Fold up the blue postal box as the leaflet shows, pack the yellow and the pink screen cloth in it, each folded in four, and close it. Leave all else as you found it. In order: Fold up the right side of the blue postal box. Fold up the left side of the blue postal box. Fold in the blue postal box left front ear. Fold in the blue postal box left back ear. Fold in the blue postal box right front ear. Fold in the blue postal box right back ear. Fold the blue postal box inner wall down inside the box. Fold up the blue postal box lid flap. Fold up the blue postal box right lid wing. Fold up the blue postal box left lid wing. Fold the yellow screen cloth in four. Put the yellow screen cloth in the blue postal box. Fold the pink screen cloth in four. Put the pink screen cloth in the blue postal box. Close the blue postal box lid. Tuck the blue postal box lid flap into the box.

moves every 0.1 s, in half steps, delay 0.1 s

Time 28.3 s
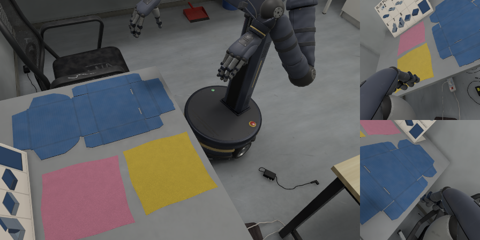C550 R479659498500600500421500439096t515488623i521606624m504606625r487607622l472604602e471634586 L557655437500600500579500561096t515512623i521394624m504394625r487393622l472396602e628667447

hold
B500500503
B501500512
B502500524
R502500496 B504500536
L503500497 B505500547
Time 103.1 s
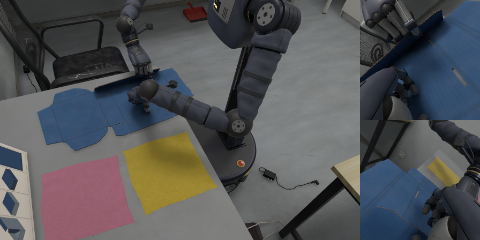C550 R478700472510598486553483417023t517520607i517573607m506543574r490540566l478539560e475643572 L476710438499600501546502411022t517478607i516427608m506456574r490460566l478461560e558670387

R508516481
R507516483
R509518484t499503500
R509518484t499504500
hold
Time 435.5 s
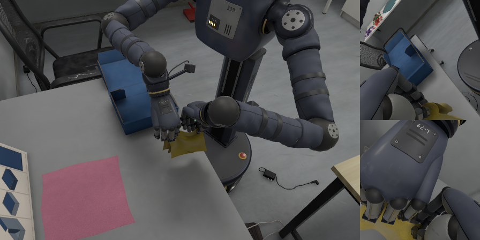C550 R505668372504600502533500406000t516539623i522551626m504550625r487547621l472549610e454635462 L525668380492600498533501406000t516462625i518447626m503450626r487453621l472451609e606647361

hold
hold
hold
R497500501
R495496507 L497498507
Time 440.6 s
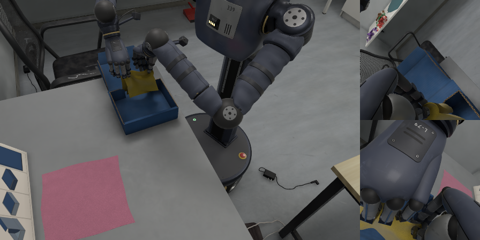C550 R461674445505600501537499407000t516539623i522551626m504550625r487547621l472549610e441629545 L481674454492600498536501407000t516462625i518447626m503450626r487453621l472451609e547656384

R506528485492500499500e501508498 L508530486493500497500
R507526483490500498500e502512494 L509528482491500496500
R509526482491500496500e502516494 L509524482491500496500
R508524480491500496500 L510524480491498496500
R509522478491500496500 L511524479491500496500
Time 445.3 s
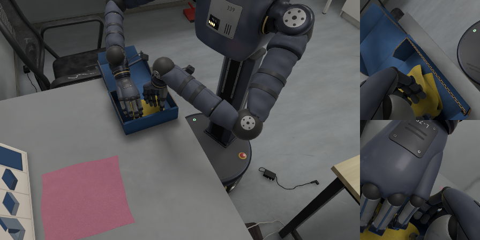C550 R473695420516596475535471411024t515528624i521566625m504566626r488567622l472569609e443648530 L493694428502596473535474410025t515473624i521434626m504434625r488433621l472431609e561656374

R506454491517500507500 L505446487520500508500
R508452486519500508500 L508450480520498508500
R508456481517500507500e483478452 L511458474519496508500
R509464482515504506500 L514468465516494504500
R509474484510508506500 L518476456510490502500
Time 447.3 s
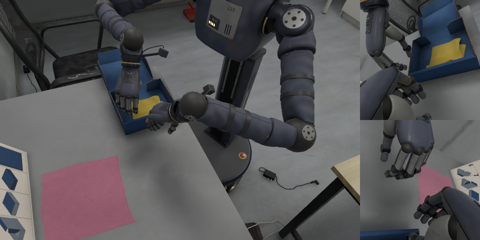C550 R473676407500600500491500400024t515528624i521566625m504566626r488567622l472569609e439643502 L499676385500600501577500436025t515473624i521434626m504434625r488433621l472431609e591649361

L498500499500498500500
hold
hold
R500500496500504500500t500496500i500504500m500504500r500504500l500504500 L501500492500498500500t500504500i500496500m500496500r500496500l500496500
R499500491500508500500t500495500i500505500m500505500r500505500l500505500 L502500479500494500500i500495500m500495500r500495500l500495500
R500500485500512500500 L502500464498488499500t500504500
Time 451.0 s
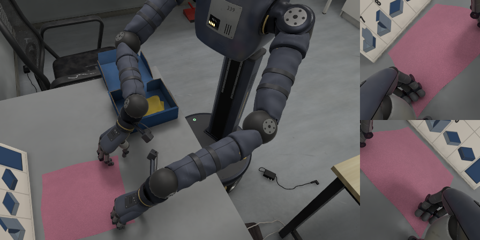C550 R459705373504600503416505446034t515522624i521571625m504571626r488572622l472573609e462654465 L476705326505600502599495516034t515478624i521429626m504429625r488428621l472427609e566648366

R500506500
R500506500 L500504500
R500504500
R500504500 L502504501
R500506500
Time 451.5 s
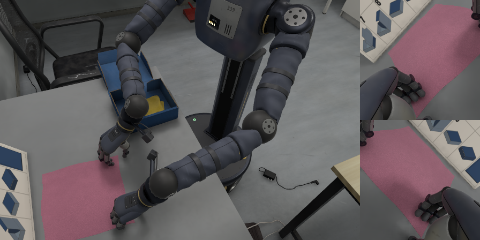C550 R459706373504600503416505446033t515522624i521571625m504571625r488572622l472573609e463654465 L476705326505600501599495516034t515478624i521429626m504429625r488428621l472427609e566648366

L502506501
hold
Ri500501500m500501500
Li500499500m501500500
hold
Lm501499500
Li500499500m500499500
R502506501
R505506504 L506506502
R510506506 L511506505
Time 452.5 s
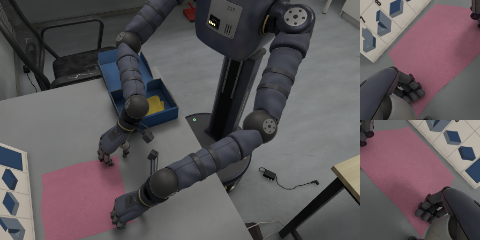C550 R460706374503600503416504446034t515522624i521572625m504572625r488572622l472573609e463654465 L477706326505600501599495516035t515478624i521428625m504428625r488428621l472427609e566649366

R518506509 L520506508
R525506512 L528504511
R531506515 L534504516501498498500m499500500
R532506517 L536504517i501501500
R534506518 L536504517
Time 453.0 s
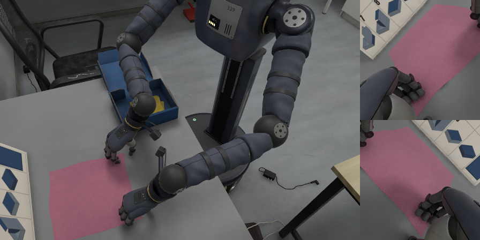C550 R466706377503600503416504446034t515522624i521572625m504572625r488572622l472573609e463657467 L484705330505600501598495517035t515478624i521428625m504428625r488428621l472427609e577652365

R536506519 L536504517
R536506519 L538504518i500501500
R536506519i500499501 L538504518m501501500
R536506517501498498500m500500501 L538504518
R536506517 L538504518501498498500
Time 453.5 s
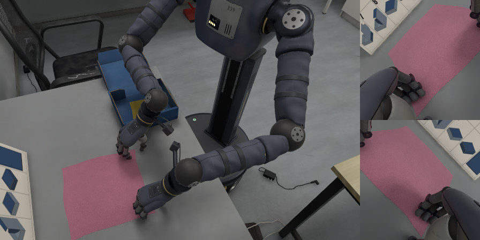C550 R477706381503600502416504445034t515522624i521572626m504572626r488572622l472573609e464660469 L494706335505600501598495517034t515478624i522429625m504429625r488428621l472427609e589654364

R536506519m500499500 L538504518
R536506519 L536506517i499501500
R536506517i500499499 L536504517
R536506517 L538504518
R536506519 L538504518
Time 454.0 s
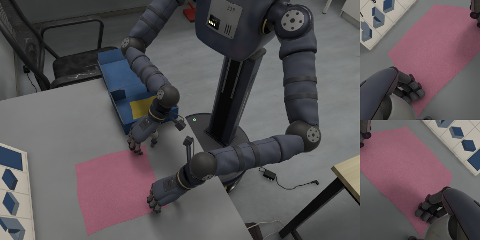C550 R485706386503600502416504445033t515522624i521571625m504571625r488572622l472573609e467663470 L503706339505600501598495518034t515478624i521429625m504429625r488428621l472427609e601654364

R534504518 L538504518
R534504516 L538504518501498498500m499499500
R536504517 L538504518i500500501
R536506519m500501500 L537504515
R536504519 L537504515
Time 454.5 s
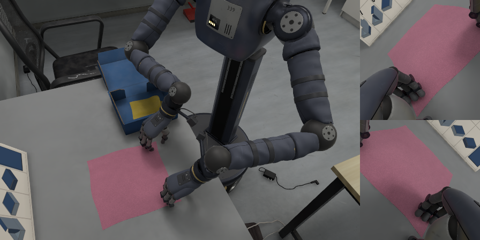C550 R495706391503600502416504445034t515522624i521571625m504571625r488572622l472573609e470666471 L514705344505600501598495519035t515478624i521428626m504428625r488428621l472427609e612653365

R536504519 L538504518
R534506516 L538504518i501500499
R531504515 L534504516501498498500
R529504514503498499500 L529504514
R521504511 L522502509
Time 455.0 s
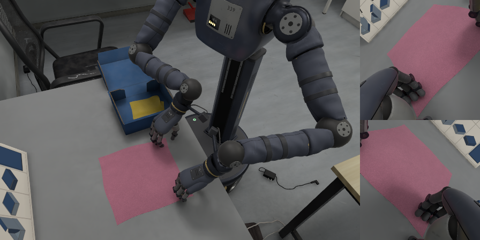C550 R503706394503600503417504445034t515522624i521571625m504572625r488572622l472573609e473669470 L522706348505600501598495520035t515478624i522428625m504428625r488428621l472427609e622650366

R514504508i500500501 L515502506i500501500m501501500
L507502503
hold
R502506501 L500502500
Li499500500
Ri501500499
R501502503500500500500 L500496500
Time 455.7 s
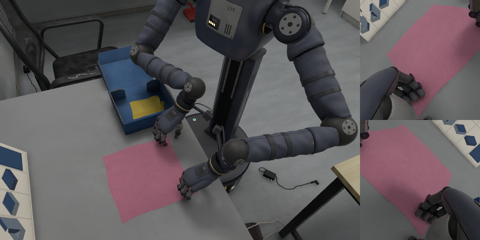C550 R505706395503600503417504445034t515522624i521571626m504572625r488572622l472573609e474669470 L524706349505600501598495520034t515478624i521429625m504429625r488428621l472427609e623649367

R501496503 L501492498
R500490500 L499488497502500501500
R500486500i499500500 L497486501
R496488498499500502500 L496488500
R491490496 L491490496
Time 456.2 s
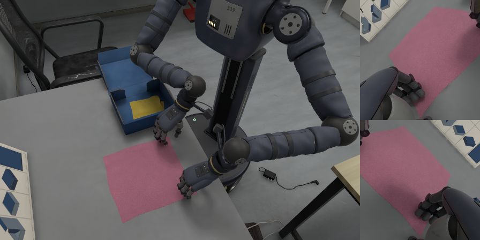C550 R504703395503600502417504445034t515522624i521571625m504572625r488572622l472573609e474669470 L524703349505600502598494520034t515478624i521429625m504429625r488428621l472427609e623649366

R483488495 L483490493499500502500
R477486493 L477488493
R473490491 L474488489499500502500
R468494489 L470492488498500504500
R465496490499500502500 L467498486
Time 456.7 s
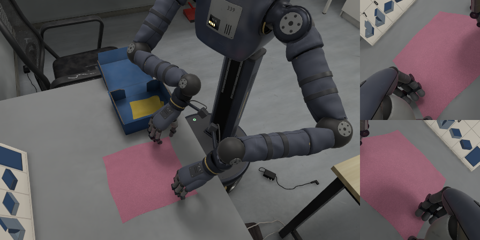C550 R498701393503600502417503445034t515522624i521571625m504572625r488572622l472573609e471667470 L518700346503600502598497520034t515478624i521429625m504429625r488428621l472427609e618650365

R463498489 L465500486
R464500488497502501500e481486503 L467500486499498502500
R464500488 L465500486
R464500488499502502500 L465500486
R465500486 L465500486499498502500
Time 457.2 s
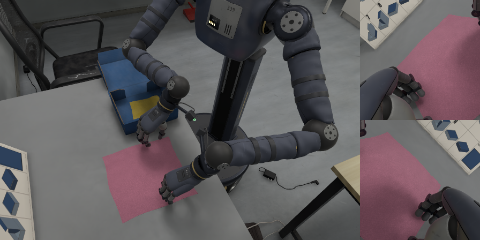C550 R487700389501600501416501446034t515522624i521571625m504572625r488572622l472573609e466664471 L507700342502600501598498521034t515478624i521429625m504429625r488428621l472427609e608653364

R465500486499500502500 L467500486498498504500
R466500488497500503500 L467500486
R466502488 L467502486
R466506488 L467506486499500502500
R471512491 L474512489
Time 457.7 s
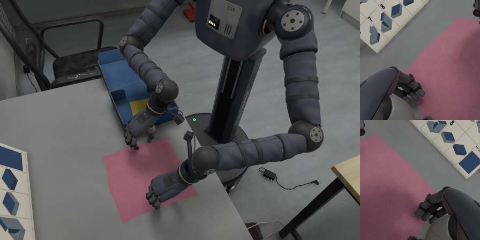C550 R478701386500600500416500446034t515522624i521571625m504572625r488572622l472573609e464662472 L498701338500600501598500521034t515478624i521429625m504429625r488428621l472427609e598655364

R481518494 L481518492
R490518498 L491516496
R498514499 L497512501
hold
hold
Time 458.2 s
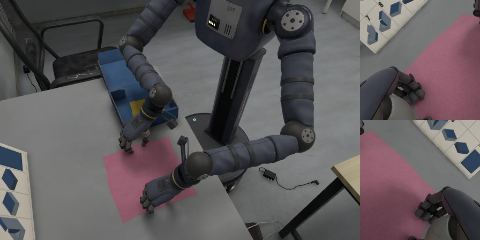C550 R475705385500600500416500446034t515522624i521571625m504572625r488572622l472573609e464663473 L496704337500600501598500521034t515478624i521429625m504429625r488428621l472427609e595656365

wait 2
L500500500
R500504500 L500504500
R500508500 L500506500
R502510501 L500506500
R502510501 L500506500
R499510502 L500508500
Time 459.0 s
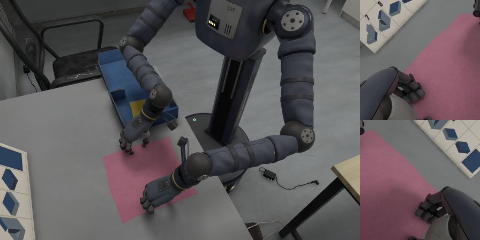C550 R476706385500600500416499446034t514523624i521571625m504572625r488572622l472573609e464663473 L496705337500600501598500521034t515478624i521429625m504429625r488428621l472427609e595656365

Rm500499500 L500510500
L500510500
R499512502t501499500 L500512500500500500500m499499500
hold
Rt501499501 Lt500499500
Lm500499501
Rt502498501 Li501500501
Rm500500501
hold
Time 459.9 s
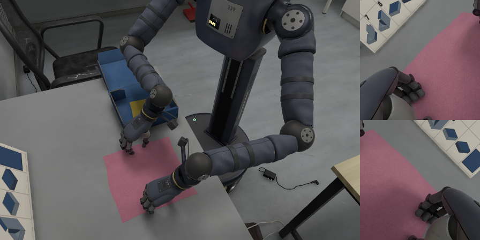C550 R476706385500600500416500446033t515523624i521571625m504571625r488572622l472573609e464663473 L496706337499600500598501521033t515478624i521430626m504429625r488428621l472427609e595657365

Lt500499501i501499500
Rt501504500i500496500m500495500r500494500l500495500 Lt500496500i500506500m500505500r500505500l500505500
R500510500t500504500 Lt500495500
Rt500505500i500496500m500495500r500494500l500495500 Lt500494500i500507500m500505500r500505500l500505500
Ri500496500m500495500r500494500l500495500 Li500507500m500505500r500505500l500505500
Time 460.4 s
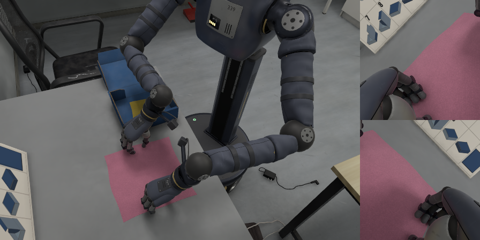C550 R476706385500600500416500446026t514525624i521567625m504566625r488566622l472568609e464663473 L496706338499600500598501521025t514474624i521435626m504434625r488433621l472432609e595657365

Rt501505500i500496500m500495500r500494500l500495500 Lt501495500i500507500m500505500r500505500l500505500
Rt501505500i500496500m500495500r500494500l500494500 Lt501495500i500507500m500505500r500505500l500505500
R497512501t501505500i500496500m500495500r500494500l500494500 Lt500495500i500507499m500505500r500505500l500505500
Rt500505500i500496500m500495500r500494500l500494500 Lt500494500i500507499m500505500r500505500l500505500
R497510501502502501500t500505500i500496500m500495500r500494500l500494500 Lt500494500i500507500m500505500r500505500l500505500
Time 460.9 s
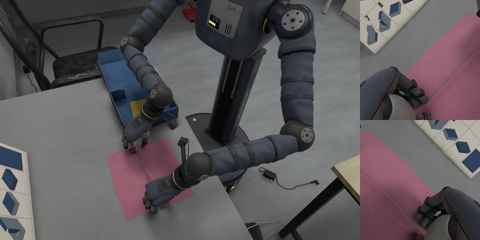C550 R476706385500600499416500446014t515531624i521561625m504558625r488556622l472559609e464663473 L496706338499600500598501521009t515468625i521446625m504442625r488441622l472440609e595657365

Rt500505500i500496500m500495500r500494499l500494500 Lt500494500m500505500r500505500l500505500
R496512500t500505500i500496500m500495500r500494499l501494500 Lt500493499i500506499m500505500r500505500l500505500
Rt501505500i500496500m500495500r500494500l501494500 Lt500492499m500505500r500505500l501505500
Rt501506500i500496500m500495500 Lt500492499m500505500r500505500l501505500
Rt500506500i500495500m500495500r500498500 L501512498t500496499i499502500r500506500l500505500
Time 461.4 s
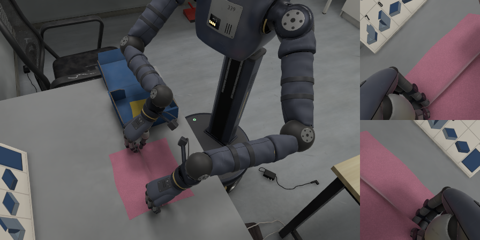C550 R476706385500600500416500446000t515537625i521555625m504550626r487547622l473550610e465663473 L496706338499600500598501521000t515465626i522450626m504449626r488449622l472448609e595657365

Rt500501500i500495500 Lt501487496i498507497m500503498
R497514501i500494499m500499499 Lt502478492i498512495m501506497
Ri500493498m500499499 Lt503472489i498514494m501507496
R499512502t501513496i500495498m500496498
Rt502521493i499492496m500494497
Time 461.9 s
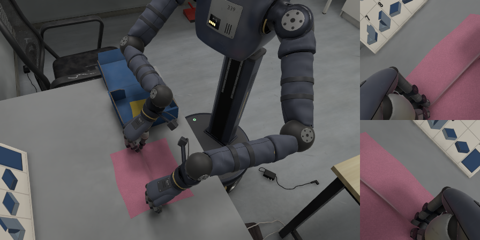C550 R476706385500600500416500446000t515537625i521551626m504549626r487547622l473549610e465663473 L496706338499600500598501521000t514462625i525454624m504451625r488453622l472451609e595657365

Rt503527490i499489495m501492496 Li495509496
L501512498
R497512501
L501512498
Li495510495
R498514499
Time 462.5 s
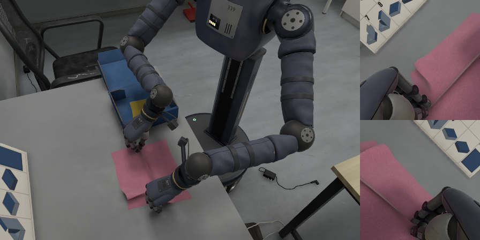C550 R476706385499600500416499446000t516539625i522552626m504549626r487547622l473549610e465663473 L496706338499600500598501521000t513461625i525454624m504451625r488453622l472451609e595657365

Li495509496
hold
R497512501
L502514496i497511495
hold
R497514501
L502512496
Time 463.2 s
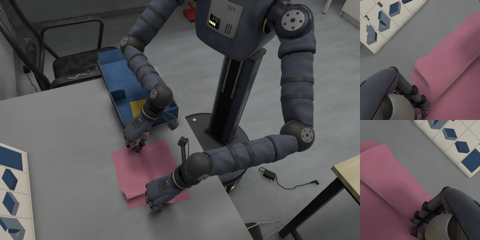C550 R476706385499600500416499446000t516539625i522552626m504549626r487547622l473549610e465663473 L496706338499600500598501521000t512461624i522453624m504451625r488453622l472451609e595657365

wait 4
R497510501 L502510496
R497504501 L502504496
R497496501 L502496496
R497486501 L502486496
R499476502 L501474498
R499470502 L501470498
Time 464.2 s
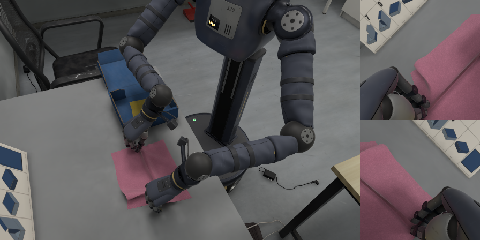C550 R475704385500600500416500446000t516540625i523552626m504549626r487547622l473549610e464662473 L496704337500600501598500521000t512461624i522453624m504450625r488453622l472451609e596656365

R500470500 L501470498
R500472500 L501470498
R500472500 L501470498
R499470502 L501470498
R499470502 L500470500501500498500
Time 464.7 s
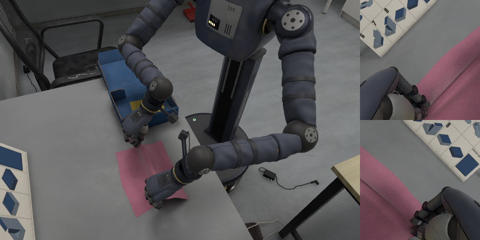C550 R476695385500600500416500446000t516540625i523553626m504549626r487547622l473549610e463660471 L496695337499600501598500521000t512461624i522453624m504450625r488453622l472451609e596653363

R499472502 L500470500
R499472502 L501472498
R500472500e490484494 L501472498
R500470500 L501470498
R499470502 L501470498
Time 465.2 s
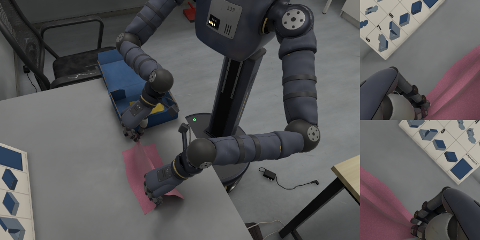C550 R476688385499600500416500446000t516540625i523553626m504549626r487547622l473549610e461656469 L496687337500600501598500521000t512461624i522453624m504450625r488453622l472451609e595650361

R499470502 L501472498
R499470502 L499472497
R499472502 L499470497
R499472502 L499470497
R497472501e488474493 L499470497
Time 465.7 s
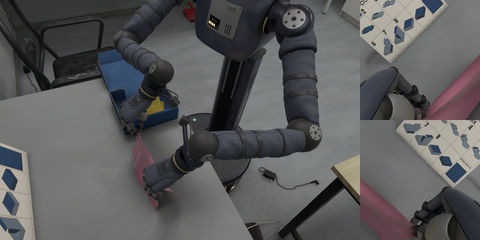C550 R476679385500600500416500446000t516540625i523553626m504549626r487547622l473549610e460654467 L495679337500600501598500521000t512461624i522453624m504450625r488453622l472451609e594647360

R497472501e479464494 L501472498
R497474501e481466494 L501474498
R499476502e487474495 L501476498
R499482502e488478497 L499482497
R499490502e490482498 L501490498
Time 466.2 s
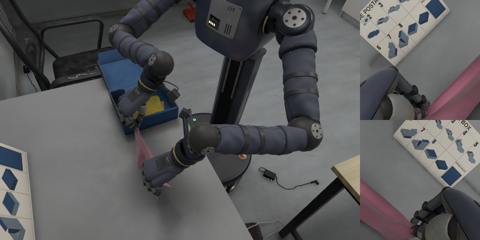C550 R475672385499600500416500446000t516541625i523553626m504549626r487547622l473549610e456645465 L495672337500600501598500521000t512461624i522453624m504450625r488453622l472451609e593645359

R499496502e494490500 L501494498
hold
hold
hold
hold
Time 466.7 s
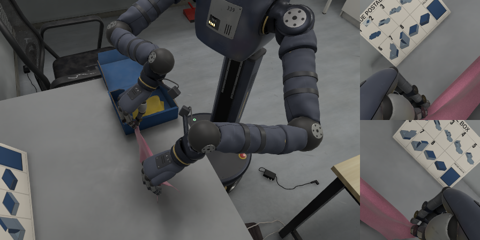C550 R475671385500600500416500446000t516541625i523553626m504549626r487547622l473549610e456644465 L495671337500600501598500521000t512461624i522453624m504450625r488453622l472451609e593644358

hold
hold
hold
hold
hold
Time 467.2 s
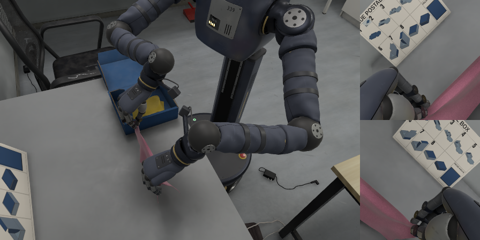C550 R475671385500600500416500446000t516541625i523553626m504549626r487547622l473549610e456644465 L495671337500600501598500521000t512461624i522453624m504450625r488453622l472451609e593644358

hold
hold
R501504503 L504504500
R507508505499500502500e495492502 L508508501
R513514505e493488501 L516514504499500502500
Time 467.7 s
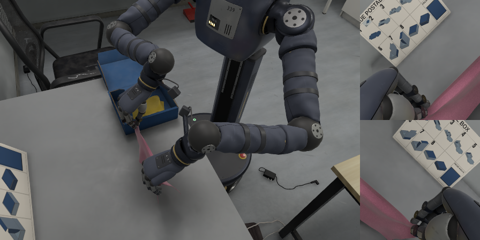C550 R476672385499600500416500446000t516541625i523553626m504549626r487547622l473549610e455643465 L496672337500600501598500521000t512461624i522453624m504450625r488453622l472451609e594645359

R518518509499500502500e497496501 L520518508498500504500
R523520512499500502500e501506503 L524520510
R525522512 L527520509499500502500
R525522512499500502500 L528522511
R527522513 L530522512
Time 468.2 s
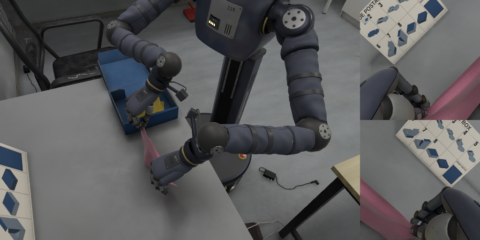C550 R481676387498600499416498446000t516540625i523553626m504549626r487547622l473549610e456645465 L501676339498600500598502521000t512461624i522453624m504450625r488453622l472451609e603647360

R529522514 L530520512499500502500
R529520514499500502500 L530520512
R529520514 L530520512
R527520513499500502500 L528520511499500502500
R527522513499500502500 L529522509
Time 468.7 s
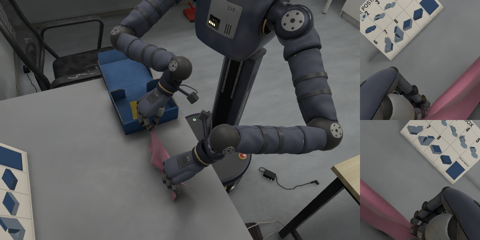C550 R489682391496600498416496446000t516540625i523553626m504549626r487547622l473549610e459649465 L509682343497600500598503521000t512461624i522453624m504450625r488453622l472451609e612648362

R527522513498500504500 L529522509500500504500
R527522513 L528522511
R527522513497500501500 L528524511498500504500
R524524514497500503500 L528524511
R524522514 L528524511499500502500
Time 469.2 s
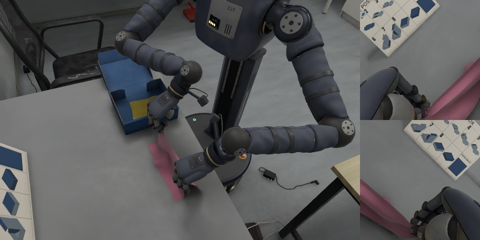C550 R497688394494600496416493446000t516540625i523553626m504549626r487547622l473549610e463654465 L516688346493600499597507521000t512461624i522453624m504450625r488453622l472451609e622648365

R527522513499500502500e512510496 L528522511498500504500
R527522513498500504500e513508494 L529522509
R525522512498500504500 L529524509500500504500
R525524512498500504500 L528524511500500504500
R525524512498500504500 L526524511498500504500
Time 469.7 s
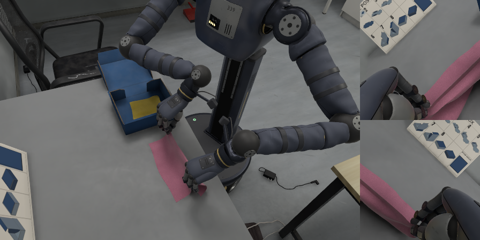C550 R504694397491599495416489447000t516540625i523553626m504549626r487547622l473549610e467657464 L524694349490599499597510522000t512461624i522453624m504450625r488453622l472451609e631645368

R525524512 L527524509498500504500
R525524512498500504500 L528524511498500504500
R527522513 L528522511498500504500
R527520513498500504500 L530522512
R526520515 L530520512499500502500
